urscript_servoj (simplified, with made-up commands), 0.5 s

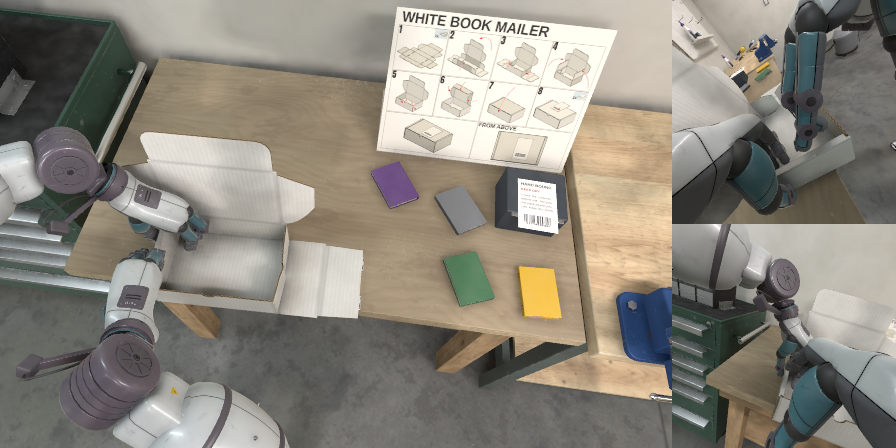R joints 27 14 -52 129 -8 -85 59, 494 132 971, 18 32 -93, 98 2 20, 111, tips 21 -17 151, 30 130 153, 4 99 155. L joints 78 48 -87 97 95 -52 -43, 630 131 909, 0 7 -100, -11 99 7, 35, tips 21 -30 154, 30 -85 154, 6 -85 155. Torso joints 554. Base. Camera 302 -221 1698, 46 5 -89, 15 -99 2
right: servoj([0.4643, 0.2439, -0.8999, 2.2446, -0.1370, -1.4849, 1.0358])
right: rq_move(18)
right: set_thumb([0.021, -0.017, 0.151])
right: set_index([0.030, 0.130, 0.153])
right: set_middle([0.004, 0.099, 0.155])
left: servoj([1.3614, 0.8387, -1.5162, 1.6997, 1.6603, -0.9084, -0.7436])
left: rq_move(181)
left: set_thumb([0.021, -0.030, 0.154])
left: set_index([0.030, -0.085, 0.154])
left: set_middle([0.006, -0.085, 0.155])
set_torso([0.554])
set_base([0.000, 0.000, 0.0000])

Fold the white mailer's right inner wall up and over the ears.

right: servoj([0.5216, 0.4640, -0.7119, 2.2971, 0.3016, -1.4008, 0.8474])
right: rq_move(77)
right: set_thumb([0.021, 0.002, 0.153])
right: set_index([0.030, 0.113, 0.155])
right: set_middle([0.006, 0.095, 0.154])
left: servoj([1.4115, 0.8655, -1.5012, 1.7589, 1.6702, -0.9488, -0.6757])
left: rq_move(177)
left: set_thumb([0.021, -0.029, 0.154])
left: set_index([0.030, -0.086, 0.154])
left: set_middle([0.006, -0.086, 0.155])
set_torso([0.555])
set_base([0.000, 0.000, -0.0003])
